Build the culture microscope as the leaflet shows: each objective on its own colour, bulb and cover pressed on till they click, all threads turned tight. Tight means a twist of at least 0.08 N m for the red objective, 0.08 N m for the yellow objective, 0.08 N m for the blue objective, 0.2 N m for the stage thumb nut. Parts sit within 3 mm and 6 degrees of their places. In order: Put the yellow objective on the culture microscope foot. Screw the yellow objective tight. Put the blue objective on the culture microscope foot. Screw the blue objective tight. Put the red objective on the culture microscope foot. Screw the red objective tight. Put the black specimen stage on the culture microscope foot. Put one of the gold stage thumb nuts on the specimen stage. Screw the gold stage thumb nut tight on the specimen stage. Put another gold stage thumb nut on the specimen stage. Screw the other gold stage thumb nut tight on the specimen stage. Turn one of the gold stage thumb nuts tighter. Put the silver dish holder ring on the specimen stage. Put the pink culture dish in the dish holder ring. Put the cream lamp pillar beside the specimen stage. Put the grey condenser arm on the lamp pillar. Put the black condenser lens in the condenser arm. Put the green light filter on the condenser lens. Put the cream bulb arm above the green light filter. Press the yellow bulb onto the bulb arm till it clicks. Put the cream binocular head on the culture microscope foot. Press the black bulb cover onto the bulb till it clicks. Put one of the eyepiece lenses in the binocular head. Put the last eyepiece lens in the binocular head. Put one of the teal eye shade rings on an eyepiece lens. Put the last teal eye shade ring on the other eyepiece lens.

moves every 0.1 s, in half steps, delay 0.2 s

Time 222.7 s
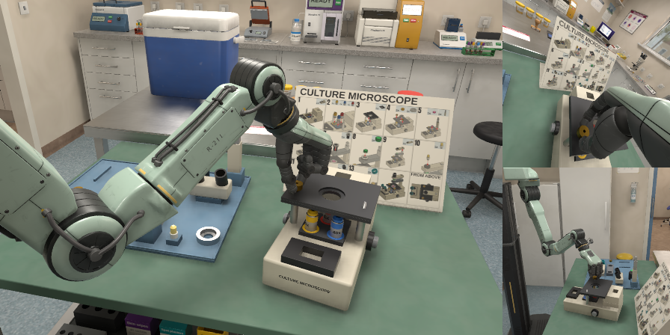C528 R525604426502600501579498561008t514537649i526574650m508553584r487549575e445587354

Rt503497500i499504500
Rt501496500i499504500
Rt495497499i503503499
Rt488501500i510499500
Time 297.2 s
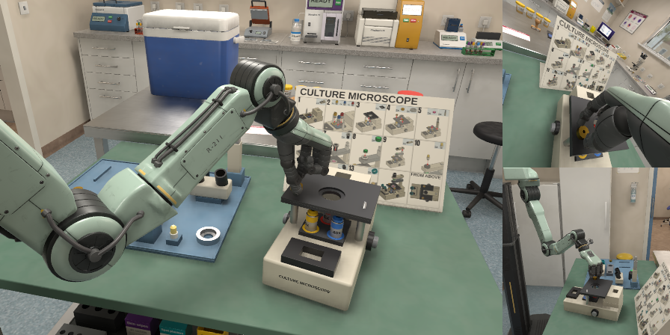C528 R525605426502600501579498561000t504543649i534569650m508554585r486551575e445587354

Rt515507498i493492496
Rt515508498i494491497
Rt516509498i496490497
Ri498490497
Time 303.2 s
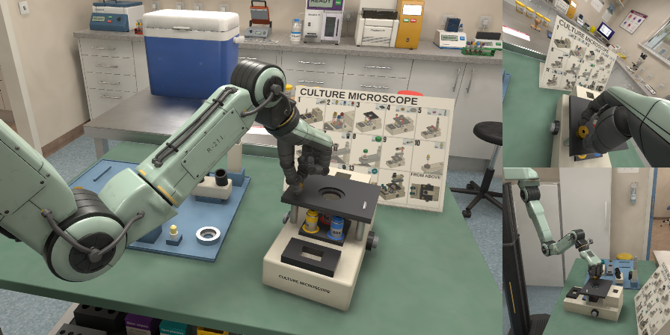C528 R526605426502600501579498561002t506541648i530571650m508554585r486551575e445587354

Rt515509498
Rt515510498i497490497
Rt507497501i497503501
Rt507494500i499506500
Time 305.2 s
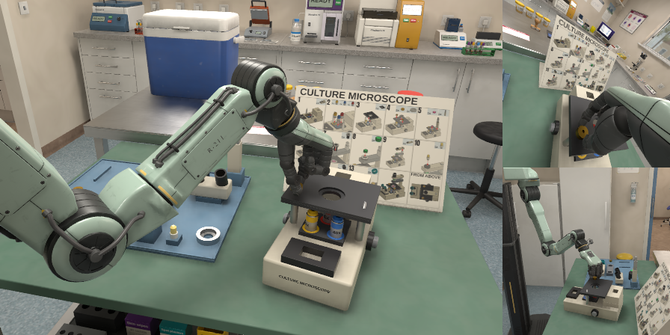C528 R526605426502600501579498561002t506542648i529571650m508554585r486551575e445587354

hold
Rt512508498i499490497
Rt509501500i499497499
Rt507492501i499505500
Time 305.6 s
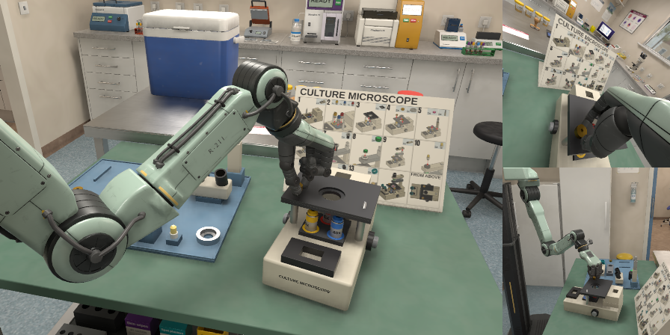C528 R527605425502600501580498561003t511541647i522573650m508554585r486551575e445587354

Rt508491501i500507500
hold
hold
hold
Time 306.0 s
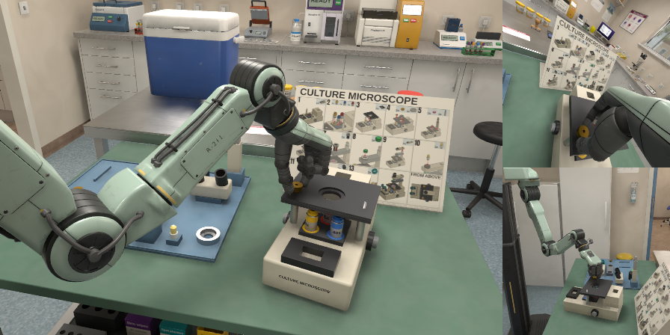C528 R525605426502600501579498561014t518533648i521578650m508554585r486551575e445587354

hold
Rm500500501
Ri499501500m499500502r500498503
Rm499500503r500498504
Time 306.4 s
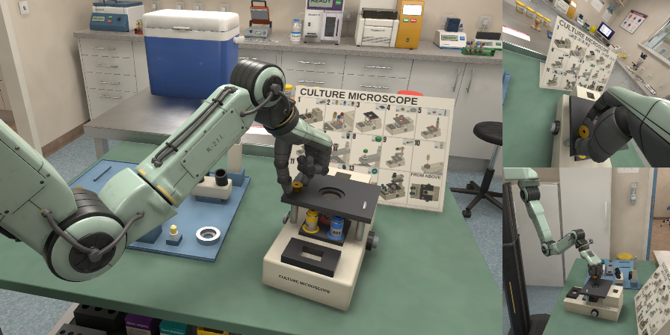C528 R525605426502600501579498561016t519532648i521580650m508554585r486551575e445587354

Ri499500500m500498504r500498504
Rt500504500i500496500
Rm500499502
Ri500496500
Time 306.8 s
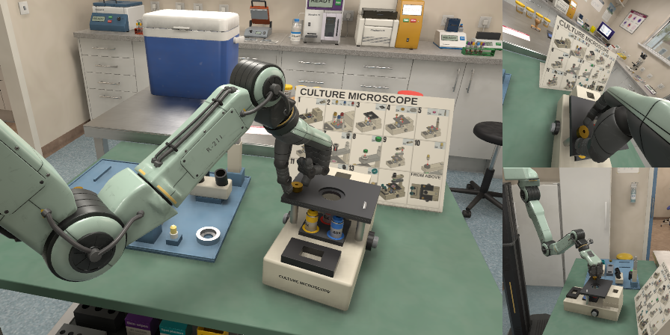C528 R525605426502600501580498561016t519532648i520580650m508553589r486548579e445587354

Rt500498500i500496500
Rt501500500i500499500
Rt501505499i501496499m500500499r500500499
Rt501510498i501492497m500499496r500500496
Rt501511497i501490497
Rm500500496r500500496
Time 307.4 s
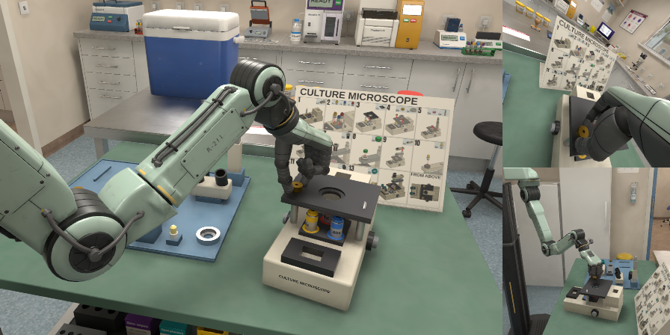C528 R525605426502600501580498561011t520534648i521576650m508552589r486548580e445587354

Rm500500496r500500497
Rm500500496r500500497
Rm500500496r500501497
hold
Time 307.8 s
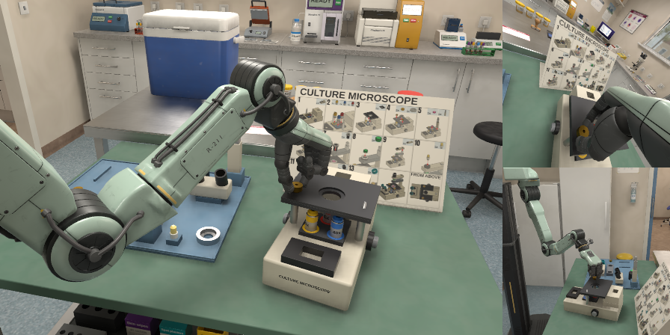C528 R525605426502600501580498561009t520535648i521575649m508552584r486548574e445587354

Rm500500496r500501497
hold
Rm500501497r500501497
hold
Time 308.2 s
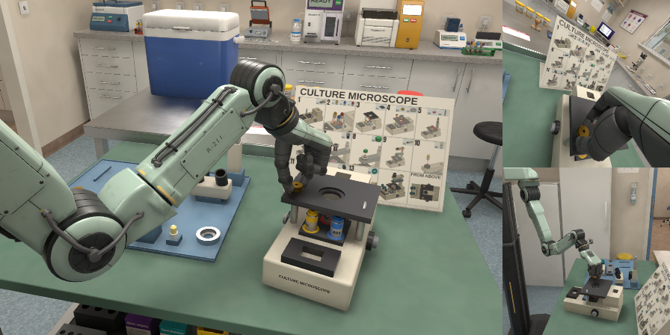C528 R525605426502600501580498561009t520535648i521575649m508552580r486549571e445587354

hold
Rm500501499r500502499
hold
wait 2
Rt501507498i501493498m500500501r500499501
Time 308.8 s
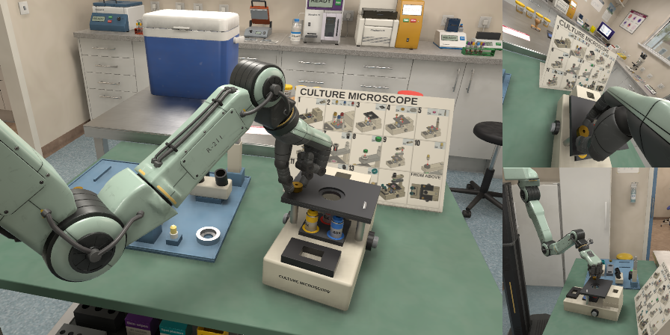C528 R525605426502600501580498561010t520535648i521575649m508554576r486552567e445587354

Rt500496500i500504500m500500503r500499502
Rt498495500i501505500m500500504r500499503
Rt493497500i507503500r500500503
Rt487503500i513498500m500500502
Rt484508500i515493500m500500502r500500502
Rt489509500i510491500
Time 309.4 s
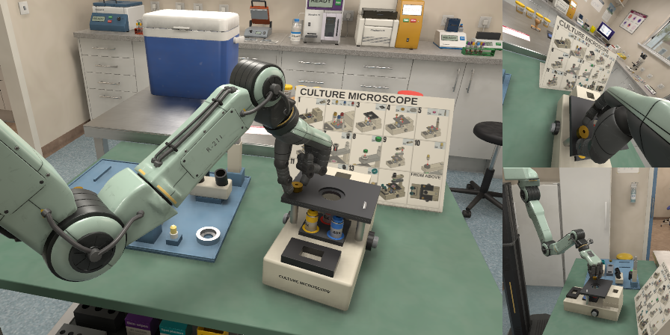C528 R525605426502600501580498561016t515531648i526579650m508554580r486551571e445587354

Rt497509500i502491499m500500502r500499502
Rt506511499i495489497
Rt510512499i493488497
Rt511507500i495492498m500500501
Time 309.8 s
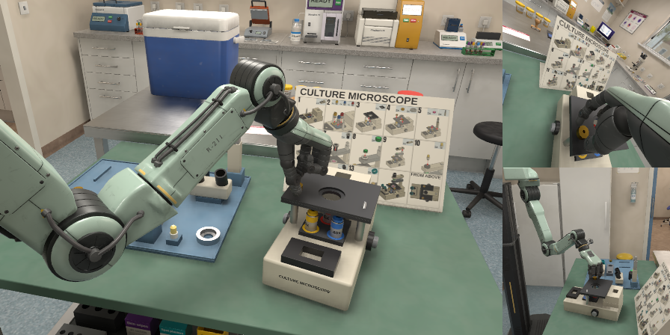C528 R525605426502600501580498561000t503542648i537569649m508554582r486550573e445587354

Rt511506499r500500501
Rt512506499i495493497
Rt512507498i494493496
Rt514507498i493493496m500500501
Rt514507497i493492496
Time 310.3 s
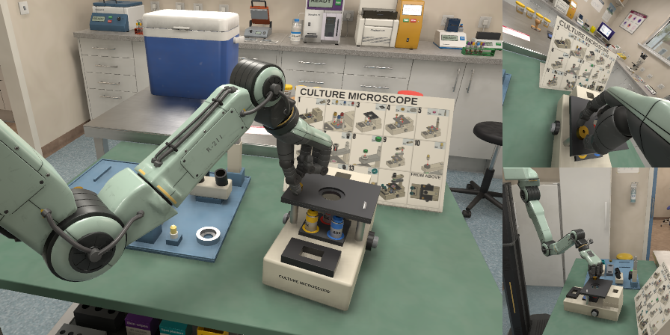C528 R525605426502600501579498561000t505542648i534569650m508554583r486550574e445587354

Rt515508497i494492496
Rt515509498i495491497
Rt513510497
Rt508497500i497502500
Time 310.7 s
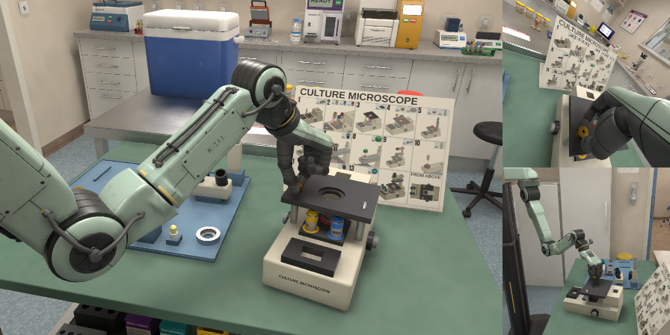C528 R526605426501600501579498561006t511538647i526573649m508554584r486550574e445587354

Rt506494501i498505500
Rt504495501i499506500
Rt497497500i504503500
Rt489501500i510499500
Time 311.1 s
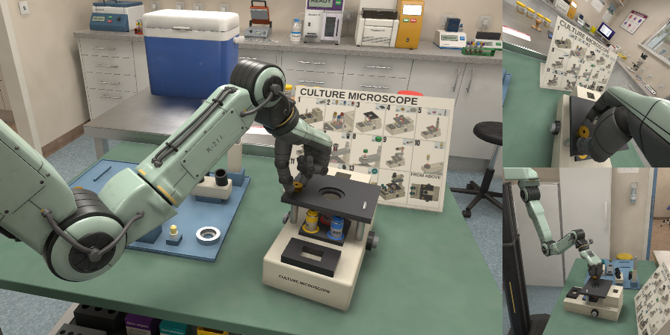C528 R525605426502600501579498561013t518533648i521577650m508554584r486550574e445587354

Rt485506500i515494500
Rt486509500i513492500
Rt494509499i506492499
Rt503511499i498490498
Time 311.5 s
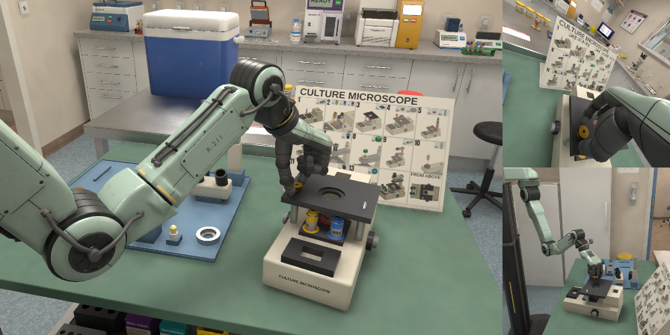C528 R525605426502600501579498561013t508533648i532577650m508554584r486550574e445587354

Rt509512499i493488497
Rt511507500
hold
Rt511506499i495493497
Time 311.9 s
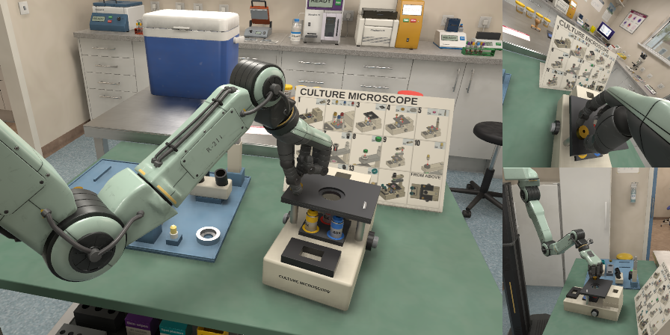C528 R525605426502600501580498561000t504543648i536567649m508554584r486550574e445587354

Rt512506499i494493497
Rt513506498i493493496
Rt515507498i493493496
Rt515507497i494492496
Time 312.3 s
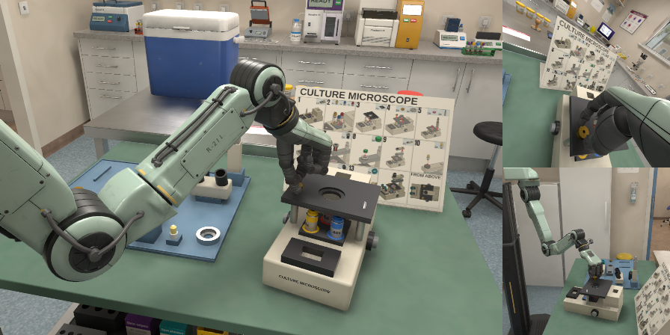C528 R525605426502600501579498561001t505541648i532570650m508554584r486550574e445587354

Rt516508498i495491497
Rt515509498i496491497
Rt508498500i496502500
Rt506496500i497504500
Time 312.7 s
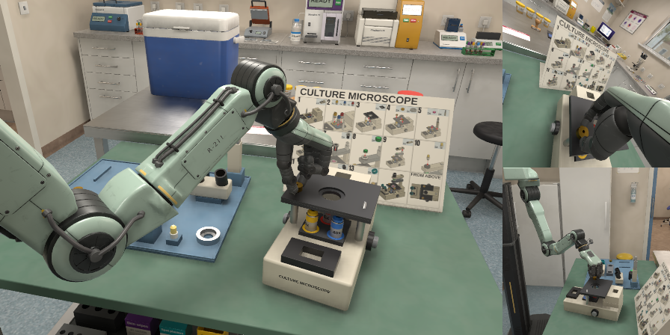C528 R525605426502600501579498561007t513537648i524573650m508554584r486550574e445587354

Rt505494500i498506500
Rt500497500i502504500
Rt492499500i508501500
Rt486504500i514496500
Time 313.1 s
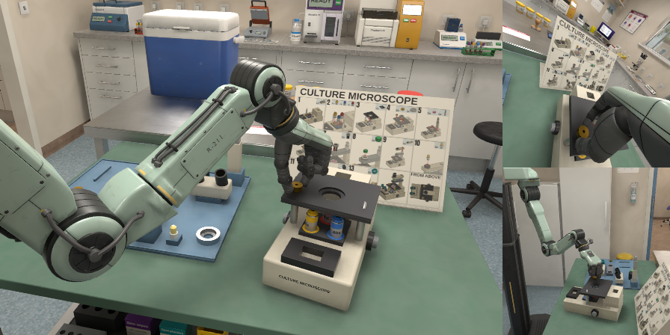C528 R525605426502600501579498561015t519532648i521579650m508554584r486550574e445587354

Rt485508500i514492500
Rt491509500i509491500
Rt500510500i501491499
Rt507512499i495489497
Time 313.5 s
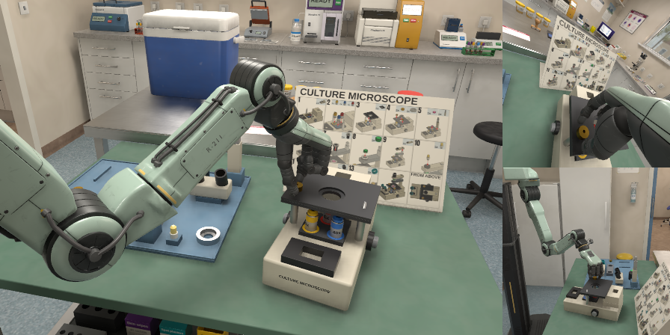C528 R525605426502600501579498561008t503536648i537574650m508554584r486550574e445587354

Rt510512498i493488496
Rt510507499i494492497
Rt511506499i495493497
Rt512506499i495493497
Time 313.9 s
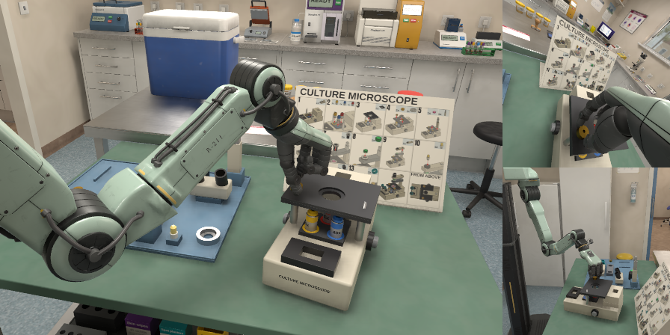C528 R525605426501600501579498561000t504544648i535567649m508554584r486550574e445587354

Rt513506499i494493497
Rt514507498i493493496
Rt515507498i493492496
Rt515508497i494491496
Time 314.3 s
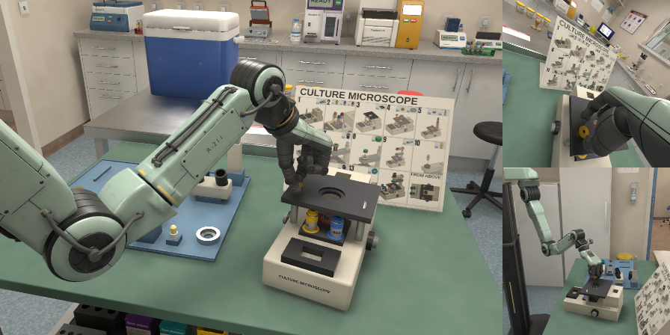C528 R526605426502600501579498561002t506541648i531571650m508554584r486550574e445587354

Rt515509498i495491497
Rt512511497
Rt507497500i497503500
Rt507494500i499506500
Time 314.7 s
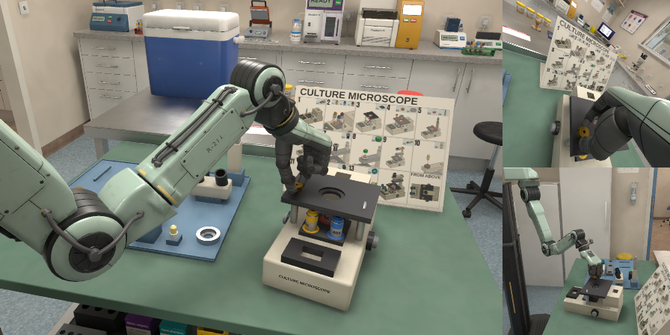C528 R525605426502600501579498561007t513537648i523574649m508554584r486550574e445587354

Rt504495500
Rt496498500i506503500
Rt488502500i512498500
Rt484507500i515493500
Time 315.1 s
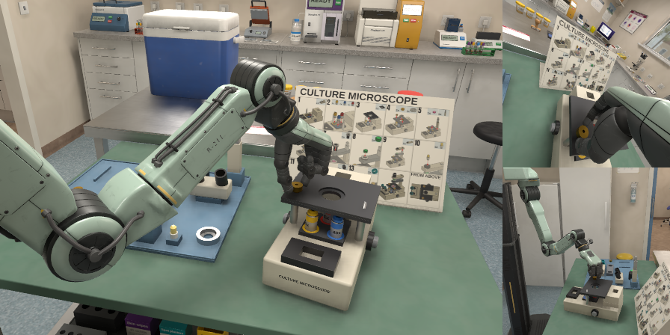C528 R525605426502600501579498561016t519531648i522579650m508554584r486550574e445587354

Rt487509500i512492500
Rt496509500i504492499
Rt505511500i496490498
Rt510512499i493488497
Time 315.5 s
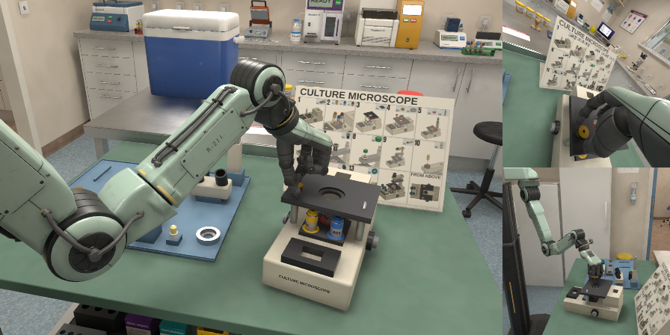C528 R525605426502600501580498561006t502538648i539572650m508554584r486550574e445587354

Rt511507500
Rt511506499i495493497
Rt511506499i494493497
Rt512506498
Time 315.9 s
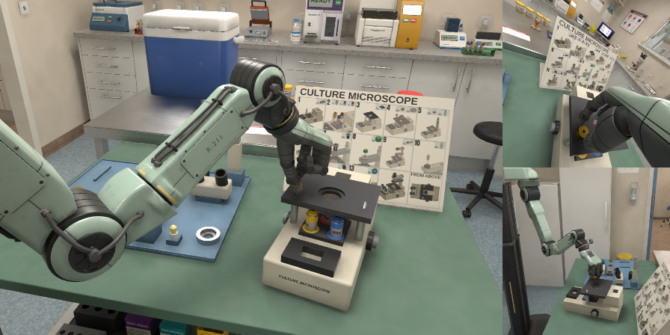C528 R525605426502600501579498561000t505543648i535568649m508554584r486550574e445587354

Rt513507498i493493497
Rt515507497i493493496
Rt513509497i493492496
Rt513510497i495491496
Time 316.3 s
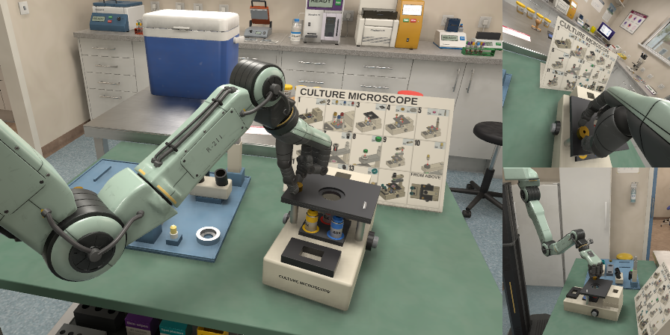C528 R525605426502600501579498561004t509539648i530571650m508554584r486550574e445587354

Rt512511497i497490497
Rt508498500i497502500
Rt507495500i498505500
Rt505495500i499506500
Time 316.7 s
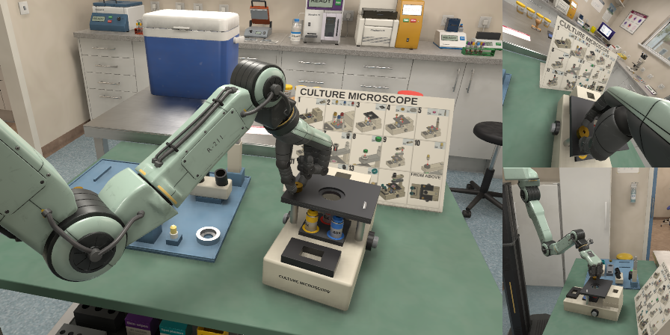C528 R525605426502600501579498561008t514537648i523574650m508554584r486550574e445587354

Rt498497500i503503500
Rt490500500i509500500
Rt485505500i514495500
Rt485509500i513492500
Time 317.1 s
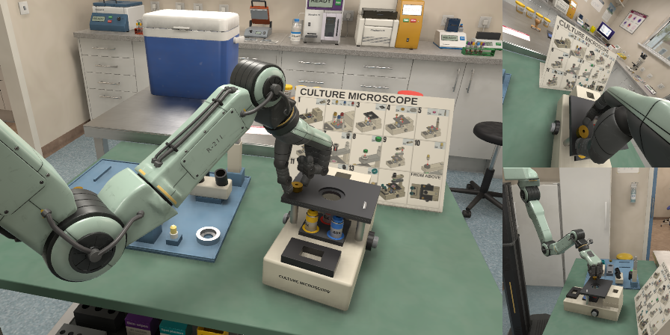C528 R525605426502600501579498561016t518531648i524579650m508554584r486550574e445587354

Rt492509500i507492500
Rt501510500i499491499
Rt508512499i494488497
Rt510511498i494488496
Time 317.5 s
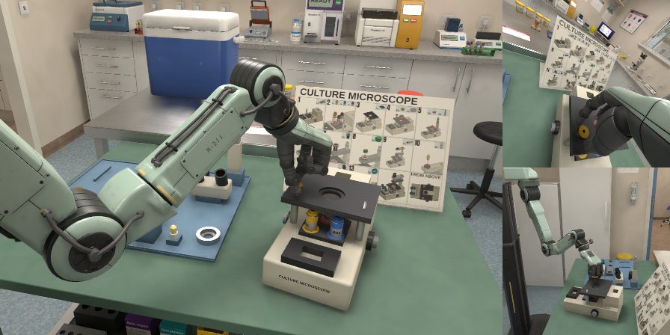C528 R525605426502600501580498561003t502540648i538571650m508554584r486550574e445587354

Rt511506499i495492497
Ri495493497
Rt512506499i494493497
Rt513506498i494493496
Rt514507498i493493496
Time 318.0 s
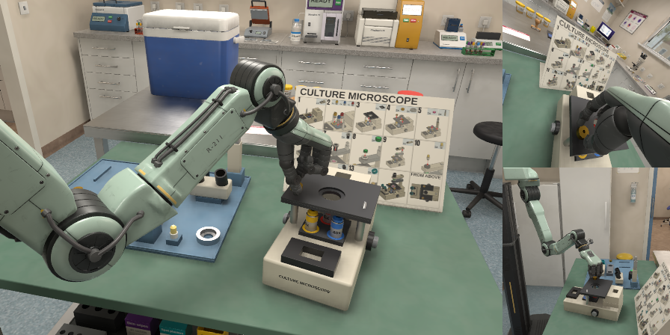C528 R525605426502600501579498561000t505542648i534568650m508554584r486550574e445587354

Rt515507498i493492496
Rt515508498i494491497
Rt516508498i496491497
hold
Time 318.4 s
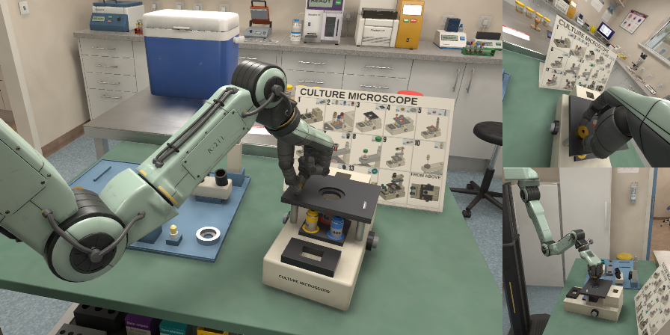C528 R526605426502600501579498561003t508540647i527572649m508554584r486550574e445587354

Rt507496500i498503500
Rt506494500i499506500
Rt503495500i500505500
Rt494498500i506502500
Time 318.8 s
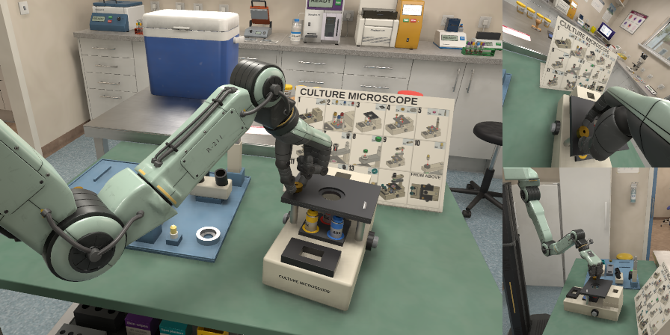C528 R525605426502600501579498561009t515536648i522575650m508554584r486550574e445587354

Rt487503500i512497500
Rt485508500i515493500
Rt489509500i510492500
Rt498509500i503491499
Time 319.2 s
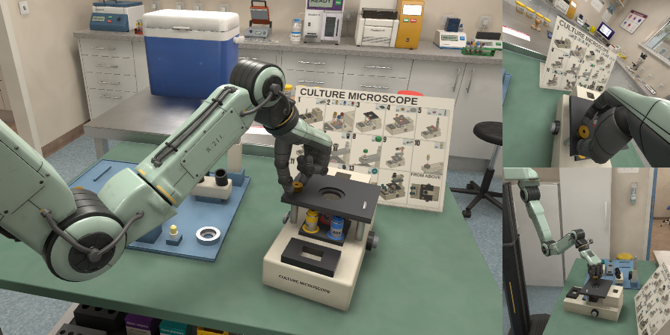C528 R525605426502600501579498561015t512532648i528579650m508554584r486550574e445587354

Rt506511499i496489497
Rt510512499i493488497
Rt510507500i494492498
Rt510506499i495493497
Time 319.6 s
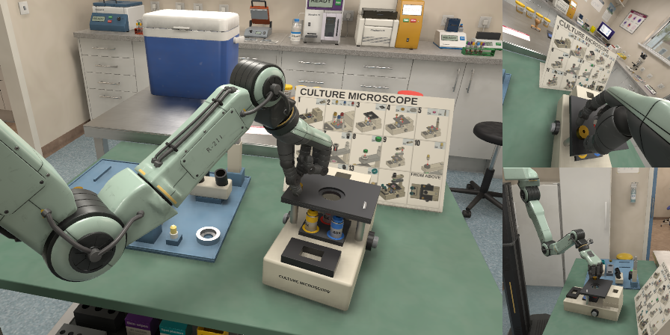C528 R525605426502600501580498561000t504542648i537568649m508554584r486550574e445587354

Rt511506499i495493497
Rt513507498i495493496
Rt514507498i494493496
Rt515507498i493493496
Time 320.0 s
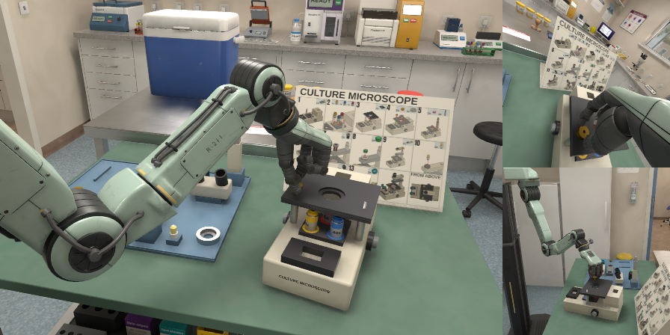C528 R525605426502600501579498561001t505541648i533569650m508554584r486550574e445587354

Rt515508498i493492497
Rt515508498i494491497
Rt514510497
Rt508510497i499490497
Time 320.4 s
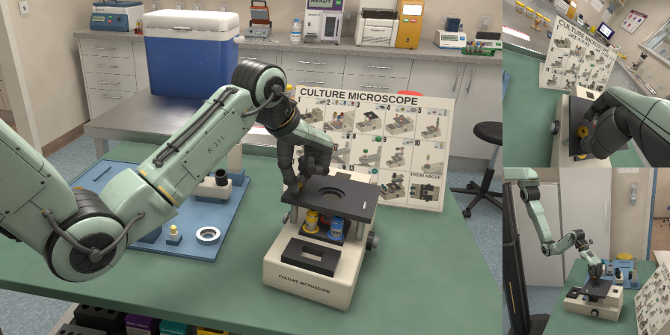C528 R526605426501600501579498561006t512538648i525573649m508554584r486550574e445587354

Rt506503499i499497499
Rt506496500i499505500
Rt506494500i499506500
hold
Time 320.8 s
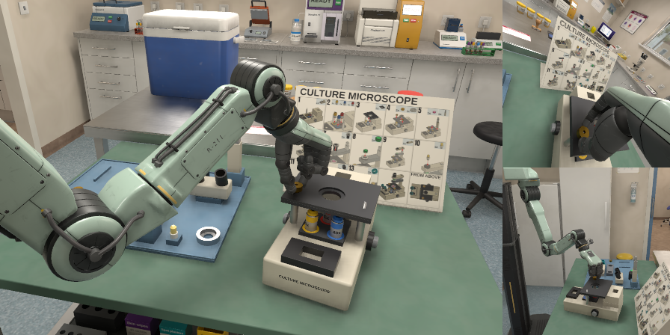C528 R525605426502600501579498561010t515535648i522575650m508554584r486550574e445587354

hold
hold
hold
Rm500500501
Rt500501501i499501500m500499505r500498504
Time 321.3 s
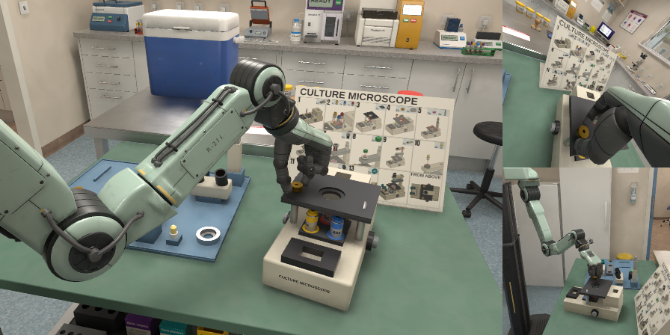C528 R525605426502600501580498561017t520530647i521580650m508554584r486550574e445587354

Rr500498505
Rt500499501
Rt500502500i500497500r500500502
Rt500505500
Ri500497500
